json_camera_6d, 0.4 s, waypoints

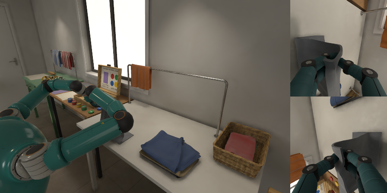R -177 87 1023, 45 48 75, -47 84 -25, 0, tips 0 -7 146, 12 3 146, -12 4 148. L -321 50 1148, 44 49 75, 48 -84 26, 0, tips 0 4 141, 12 -7 144, -12 -6 144. Base. Camera 695, 0 -93 -36
{"right": {"position": [-0.177, 0.087, 1.023], "rotation": [0.755, 0.240, -0.610, -0.473, 0.843, -0.255], "gripper": 0.000, "thumb": [0.000, -0.007, 0.146], "index": [0.012, 0.003, 0.146], "middle": [-0.012, 0.004, 0.148]}, "left": {"position": [-0.321, 0.050, 1.148], "rotation": [-0.761, -0.243, 0.602, 0.475, -0.840, 0.262], "gripper": 0.000, "thumb": [0.000, 0.004, 0.141], "index": [0.012, -0.007, 0.144], "middle": [-0.012, -0.006, 0.144]}, "base": [0.000, 0.000, 0.000]}

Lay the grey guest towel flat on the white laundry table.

{"right": {"position": [-0.109, 0.163, 1.137], "rotation": [0.755, 0.236, -0.611, -0.496, 0.815, -0.298], "gripper": 0.000, "thumb": [0.000, 0.027, 0.123], "index": [0.012, -0.023, 0.131], "middle": [-0.012, -0.024, 0.130]}, "left": {"position": [-0.255, 0.126, 1.263], "rotation": [-0.763, -0.247, 0.598, 0.501, -0.810, 0.305], "gripper": 0.000, "thumb": [0.000, -0.016, 0.128], "index": [0.012, 0.012, 0.134], "middle": [-0.012, 0.013, 0.134]}, "base": [0.000, 0.000, 0.000]}
